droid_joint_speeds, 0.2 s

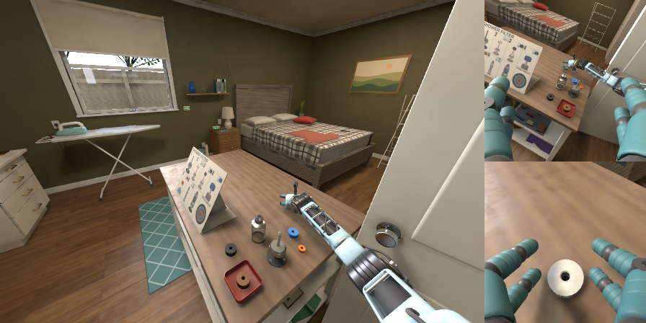R joints 34 43 -18 59 18 -38 125, 664 -575 848, 72 -41 -56, -49 -87 0, 55, tips 19 -36 131, 19 36 131, -19 35 131, -19 -36 131. L joints 40 48 17 128 -70 85 -76, 379 182 1261, 41 -87 -27, -83 -48 28, 112, tips 19 66 131, 19 -66 131, -19 -66 131, -19 66 131. Torso joints 664. Base. Camera 137 -40 1398, 82 -39 -42, -43 -90 0

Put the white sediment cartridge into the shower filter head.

[0.01, -0.08, 0.00, -0.15, -0.06, 0.13, -0.01, 0.51, 0.000, 0.000, 0.000, 0.000, 0.000, 0.000, 0.000, 0.000, 0.000, 0.000, 0.000, 0.000, 0.00, 0.00, 0.00, 0.00, 0.00, 0.00, 0.00, 0.00, 0.000, 0.000, 0.000, 0.000, 0.000, 0.000, 0.000, 0.000, 0.000, 0.000, 0.000, 0.000, 0.000, 0.000, 0.000, 0.00]
